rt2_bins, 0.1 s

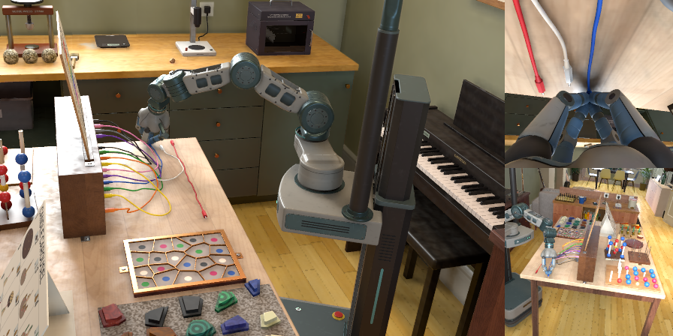R 677 -191 26, 31 -37 -88, 94 -2 34, 0, tips 0 -10 160, 12 0 159, 0 8 158, -9 0 159. Base. Camera 37 1670 925, 12 -88 -45, -98 -17 7

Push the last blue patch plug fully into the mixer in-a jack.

0 128 128 132 128 128 128 255 128 125 130 132 128 132 128 132 132 124 128 132 128 128 128
